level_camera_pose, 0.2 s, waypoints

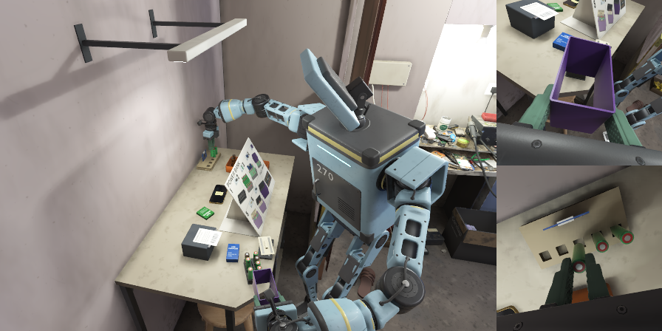R -225 865 1524, -4 100 1, 36 1 93, 17. L 53 830 526, -17 50 85, 98 1 18, 59. Base. Camera 973, 0 55 84, 100 1 0
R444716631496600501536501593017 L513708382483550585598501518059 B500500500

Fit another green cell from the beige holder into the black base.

R444704630496600501535501594009 L513708382483550585598501519050
